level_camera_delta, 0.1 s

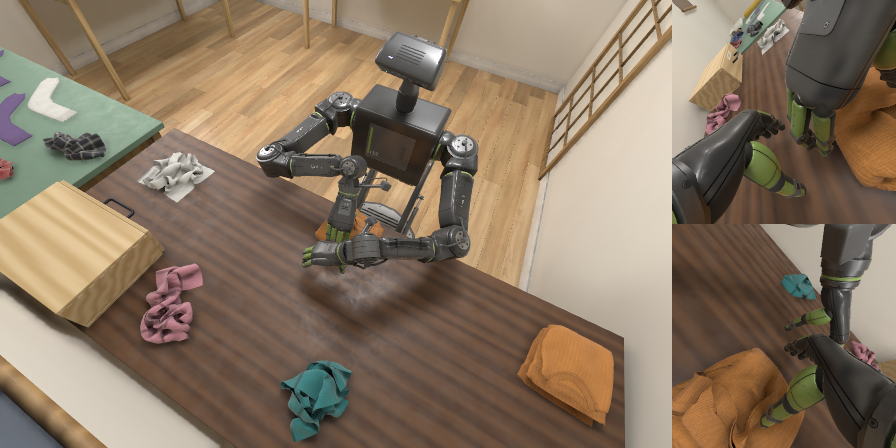R 70 806 505, 0 100 1, -24 1 -97, 96, tips 15 -12 123, 21 106 124, 4 107 126, -13 106 122, -28 104 102. L 11 816 408, -1 100 -1, 91 0 -41, 90, tips 15 6 124, 21 -99 126, 4 -100 125, -13 -99 122, -28 -99 105. Base. Camera 886, 4 83 56, 100 -5 0

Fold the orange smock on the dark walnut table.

R500492499500500500500t500500500i500500500m500500500r500500500l500500500 L501479502500500500499t499500500i500500500m500500500r500500500l500500500 B500500500
